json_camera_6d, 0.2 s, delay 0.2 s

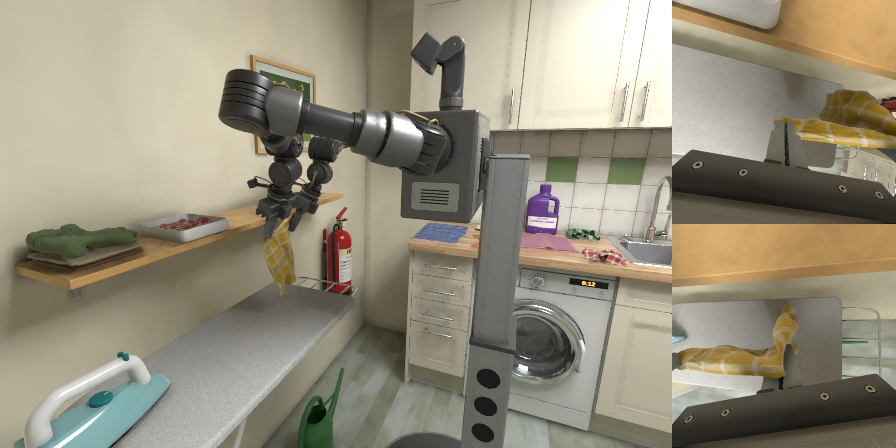R -149 12 1211, -47 85 23, 21 -14 97, 2. L -204 27 1063, -32 82 48, 48 -29 83, 2. Base. Camera 1451, -1 -97 -23
{"right": {"position": [-0.149, 0.012, 1.211], "rotation": [-0.860, -0.498, 0.112, 0.210, -0.144, 0.967], "gripper": 0.002}, "left": {"position": [-0.204, 0.027, 1.063], "rotation": [-0.816, -0.496, 0.296, 0.478, -0.294, 0.828], "gripper": 0.002}, "base": [0.000, 0.000, 0.000]}

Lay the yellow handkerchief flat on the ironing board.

{"right": {"position": [-0.156, 0.020, 1.217], "rotation": [-0.729, -0.574, 0.372, 0.429, 0.040, 0.902], "gripper": 0.000}, "left": {"position": [-0.215, 0.036, 1.073], "rotation": [-0.780, -0.568, 0.263, 0.493, -0.298, 0.818], "gripper": 0.005}, "base": [0.000, 0.000, 0.000]}
